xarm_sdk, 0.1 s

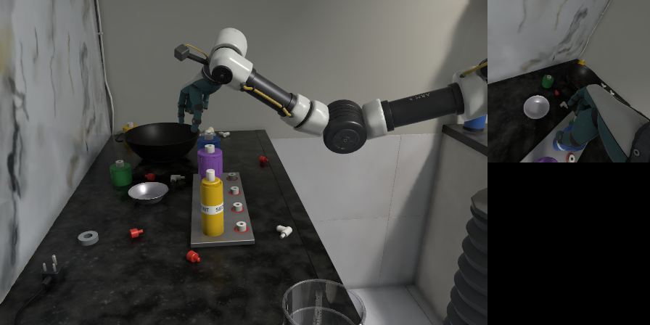R 514 -661 220, 23 -2 -97, 1 -100 3, 39, tips 15 10 124, 15 83 125, 6 44 74, -10 40 66, -21 39 59. Base. Camera 893 241 503, -48 -80 -37, -86 51 0
arm.set_servo_cartesian([514.2, -661.0, 220.3, 178.5, -13.1, 1.0])
arm.set_gripper_position(346)
arm.move_thumb(15.1, 9.5, 124.4)
arm.move_index(15.2, 83.4, 125.5)
arm.move_middle(6.4, 43.9, 74.4)
arm.move_ring(-10.0, 40.4, 66.0)
arm.move_little(-21.1, 38.7, 59.4)
base.move(0.0, 0.0, 0.0)

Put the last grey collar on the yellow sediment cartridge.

arm.set_servo_cartesian([517.8, -661.8, 217.6, 178.6, -12.9, 1.0])
arm.set_gripper_position(350)
arm.move_thumb(15.1, 9.2, 124.4)
arm.move_index(15.2, 82.8, 125.5)
arm.move_middle(6.5, 43.2, 73.8)
arm.move_ring(-10.1, 40.4, 66.2)
arm.move_little(-20.7, 38.7, 59.4)
base.move(30.6, -4.4, 2.1)
